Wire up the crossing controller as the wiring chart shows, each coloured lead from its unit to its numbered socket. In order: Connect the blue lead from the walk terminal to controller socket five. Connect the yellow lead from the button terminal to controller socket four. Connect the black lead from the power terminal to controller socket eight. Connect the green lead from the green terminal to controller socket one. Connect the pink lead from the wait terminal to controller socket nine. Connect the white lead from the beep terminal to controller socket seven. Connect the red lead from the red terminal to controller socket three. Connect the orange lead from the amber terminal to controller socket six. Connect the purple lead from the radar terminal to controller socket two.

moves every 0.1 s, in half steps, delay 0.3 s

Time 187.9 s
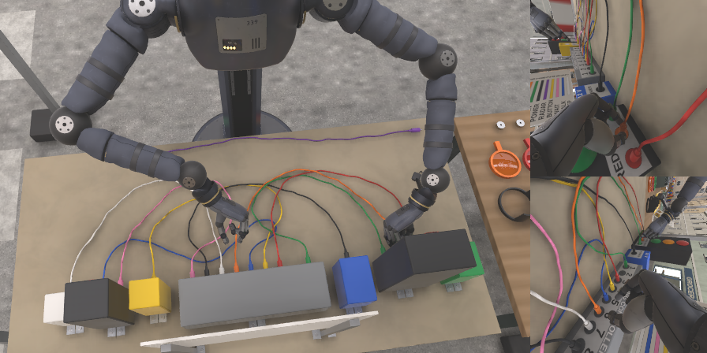C568 R483791325498568426598514511011t515528624i515565625m506544574r490540566l479539560e387733381 L601806323517566427598486511004t513466623i517439625m507455562r490457555l478458551e618733428

Lt502504501i498498500r500502507l500501503
Lt501503501m500500506l501501505
L501500503t501502501i499498501m500500506
L499502512r500500502l500500503
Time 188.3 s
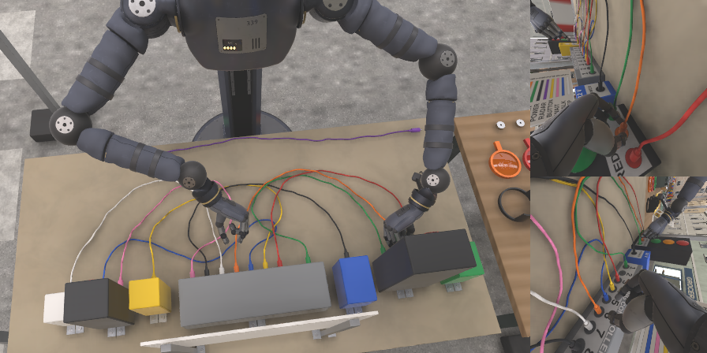C568 R483791325498568426598514511011t515528624i515565625m506544574r490540566l479539560e387733381 L601806323517566427598486511005t513467623i518438625m507456563r490458556l478459551e618733428

L497502519502500501500i499499500m500501503r500500502l500500502
L497502522504498501500m499500502r500500502l500500502
L498504518r500500502
L499502509r500500502
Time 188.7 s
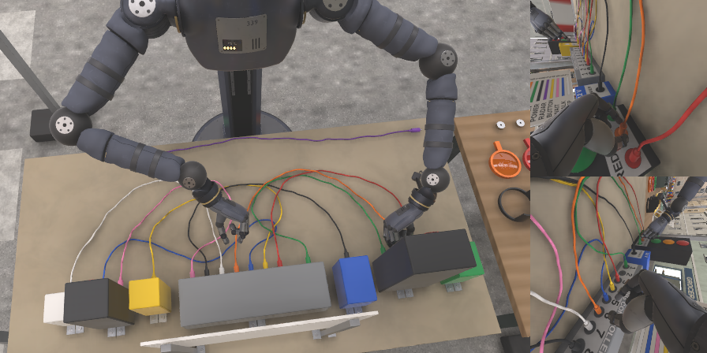C568 R483791325499568426598514511011t515528624i515565625m506544574r490540566l479539560e387733381 L601806324517566427598486511010t515471624i516435626m507457572r490459563l479460557e618733429

Ll500501501
hold
Lt500496500i500503500
hold
